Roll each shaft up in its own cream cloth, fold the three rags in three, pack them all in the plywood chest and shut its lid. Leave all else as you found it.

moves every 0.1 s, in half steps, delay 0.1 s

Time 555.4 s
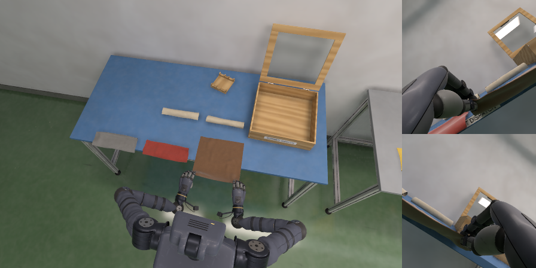C562 R537865359506550587503413550000t516541625i522551626m504548626r487547622l473548609e603825289 L474865373529550582483587453000t515458626i520445626m504451627r487453622l472451610e386824331

hold
L502500501
R500500500
hold
R498500499 L501500498
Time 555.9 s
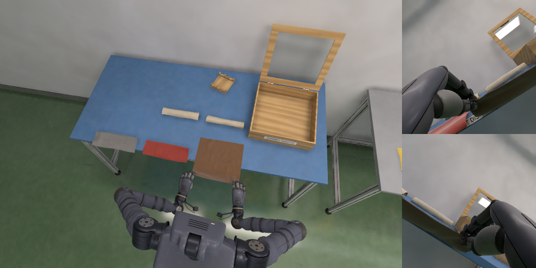C562 R537865359506550587503413550000t516541625i522551626m504548626r487547622l473548609e602825289 L475865373529550582483587453000t515458626i520445626m504451627r487453622l472451610e386824331

R497500498 L501500498
hold
hold
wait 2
R505486516485500503500 L502486514485498503500
R508474532469500507500 L505474526472498506500
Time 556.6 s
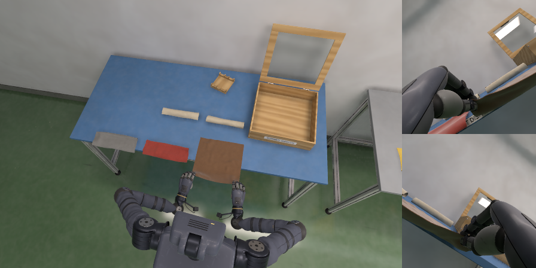C562 R536866359505551586503414551000t516541625i522551626m504548626r487547622l473548609e603824289 L475865373528552581483586451000t515458626i520446626m504451627r487453622l472451610e385823332

R510468536467500507500 L508466532467500507500
R509470535467500507500 L507470531467500507500e487454523
R509472535467500507500 L505472532467500507500
R507476533467500507500e516454522 L507476533467500507500
R507482533465500509500e512456524 L507482533465500509500
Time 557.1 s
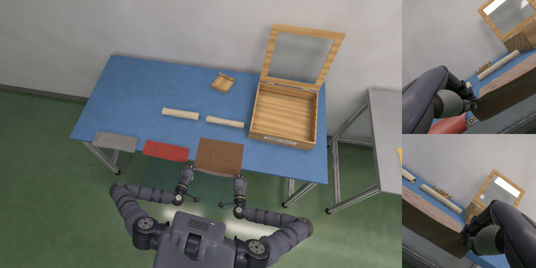C562 R539859369502576565508435575000t516541625i522552626m504548626r487547622l473548609e609812293 L476858382524575561479565427000t515458626i520446626m504451627r487453622l472451610e382812337

R509486535465500509500e509456525 L507486533465500509500
R509488535467500507500 L509486535467500507500
R509486535467500507500 L509488535467500507500
R509488535467500507500 L507488536465500509500
R509490535465500509500 L506490535465500509500
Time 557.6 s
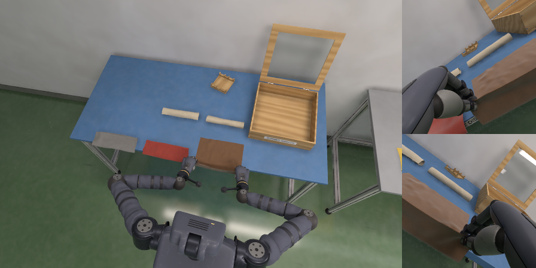C562 R540856376496591541511459591000t516542625i522552626m504548626r487547622l473548609e610803298 L478855389519591537475541412000t515458626i520446626m504451627r487453622l472451610e384803343

R507496533465500509500 L507496533467500507500e519456528
R508502532467500507500 L508502532467500507500
R508504532467500507500 L507504531467500507500
R508506532465502509500e481468538 L507506531467500507500
R505506532465500509500 L505506532465500509500
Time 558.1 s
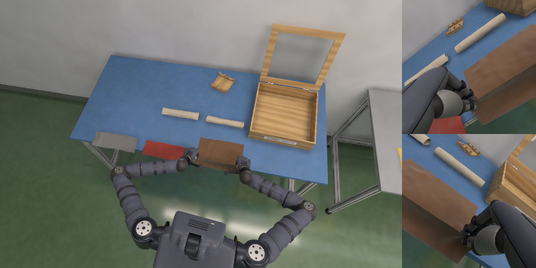C562 R542856385489599507513494599000t516542624i522553626m504548626r487547622l473548609e606792309 L480855398513599503473506404000t515458626i520446626m504451627r487453622l472451610e391792351

R507508531467500507500 L505508532465500509500
R508512532467500507500 L508512532467498507500
R508518532467500507500 L508516532467498507500
R507524533467500507500 L507524533467500507500
R507530533467500507500 L507530533467500507500
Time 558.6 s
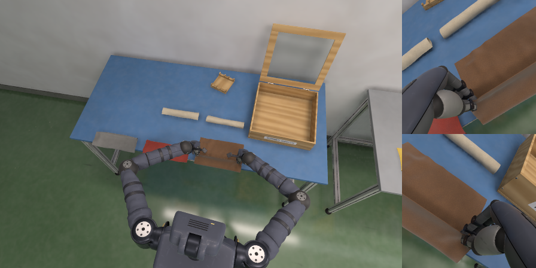C562 R544859393483595476512527596000t515543624i522553626m504548626r487547622l473548609e596791320 L481859406506596471475474407000t514458626i520446626m504451627r487453622l472451610e405790358

R507534533467500507500 L507534533467500507500
R508532529469500507500 L507532531469500507500
R505518516482500504500 L504520518482500504500
R504506505
hold
